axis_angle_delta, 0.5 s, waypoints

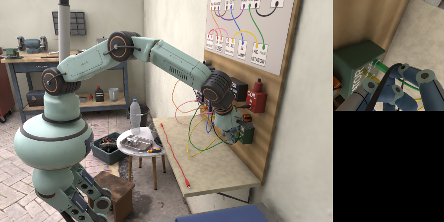R 657 -281 133, 43 27 -86, -90 4 -44, 14, tips 0 28 102, 7 4 143, -7 6 142. Base. Camera 328 -1035 547, 9 92 -37, 100 -9 1

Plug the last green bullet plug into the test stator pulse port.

position: 0.1 0.0 -0.1; rotation: -0.10 -0.96 -0.27 0.4; gripper: 2.3; thumb: 0.0 -0.1 -0.1; index: 0.7 0.2 -0.1; middle: -0.7 0.2 -0.1
base: 0.0 0.0 0.0
